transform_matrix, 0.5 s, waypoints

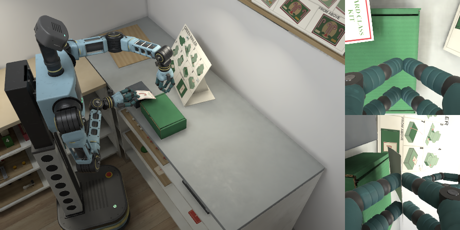R 387 87 146, 95 25 -19, 18 4 98, 0, tips 19 -7 130, 19 5 131, -19 6 131, -19 -6 131. L 545 60 179, 0 -1 -100, 97 22 0, 0, tips 19 7 130, 19 -6 130, -19 -8 130, -19 5 130. Base. Camera 237 -1227 1394, 17 66 -73, 96 -28 -2
right matrix: -0.250 0.182 0.951 0.387 0.968 0.045 0.246 0.087 0.002 0.982 -0.188 0.146; gripper: 0.000; thumb: 0.019 -0.007 0.130; index: 0.019 0.005 0.131; middle: -0.019 0.006 0.131; ring: -0.019 -0.006 0.131
left matrix: -0.223 0.975 -0.001 0.545 0.975 0.223 -0.007 0.060 -0.007 -0.003 -1.000 0.179; gripper: 0.000; thumb: 0.019 0.007 0.130; index: 0.019 -0.006 0.130; middle: -0.019 -0.008 0.130; ring: -0.019 0.005 0.130
base: 0.000 0.000 0.000

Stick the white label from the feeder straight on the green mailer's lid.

right matrix: -0.233 0.236 0.944 0.462 0.973 0.053 0.226 -0.007 0.003 0.970 -0.241 0.147; thumb: 0.019 0.000 0.127; index: 0.019 -0.006 0.125; middle: -0.019 -0.007 0.125; ring: -0.019 0.007 0.125
left matrix: -0.222 0.975 -0.002 0.545 0.975 0.222 -0.005 0.059 -0.005 -0.003 -1.000 0.178; thumb: 0.019 0.005 0.130; index: 0.019 -0.003 0.129; middle: -0.019 -0.005 0.129; ring: -0.019 0.002 0.128
